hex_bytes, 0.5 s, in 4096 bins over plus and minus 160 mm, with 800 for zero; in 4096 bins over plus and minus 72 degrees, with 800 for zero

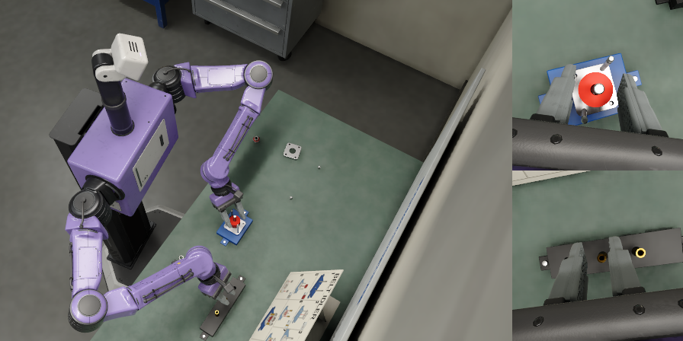R -30 1683 491, 39 89 -23, -50 0 -86, 26. L -9 1697 763, 33 82 -47, -82 0 -57, 47. Base. Camera 1775, 3 87 49, 100 -4 0

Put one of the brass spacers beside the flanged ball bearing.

7727FE9107FE80A7F9FF28C64D65F785F80377A6B4800800800
